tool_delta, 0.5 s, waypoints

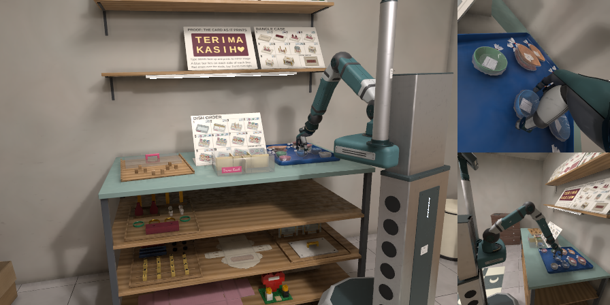R 424 427 1915, 2 100 1, -33 0 94, 50, tips 16 3 125, 15 91 126, 7 44 74. Base. Camera 466, -1 22 98, 100 3 0

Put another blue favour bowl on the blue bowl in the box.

R500500500500500500487t500509500i500492500m500500500 B500500500
